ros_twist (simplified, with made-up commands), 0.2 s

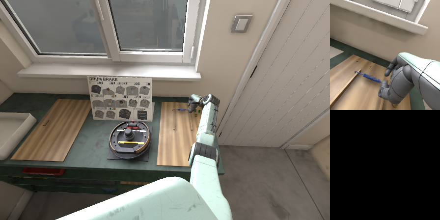R 455 672 50, -27 19 -94, 40 91 7, 7, tips 23 38 129, 24 75 131, 8 53 90, -13 49 80. Base. Head 70 48. Camera 57 75 804, 23 63 -74, 94 -34 0

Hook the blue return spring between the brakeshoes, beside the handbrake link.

twist: {linear: {x: -0.034, y: 0.019, z: -0.042}, angular: {x: 0.00, y: 0.00, z: 0.00}}
gripper: {position: 0.007}
thumb: {thumb_x: 0.000, thumb_y: 0.000, thumb_z: 0.000}
index: {index_x: 0.000, index_y: 0.000, index_z: 0.000}
middle: {middle_x: 0.000, middle_y: 0.000, middle_z: 0.000}
ring: {ring_x: 0.000, ring_y: 0.000, ring_z: 0.000}
cmd_vel: {linear: {x: 0.000, y: 0.000}, angular: {z: 0.00}}
head: {pan: 0.00, tilt: 0.00}
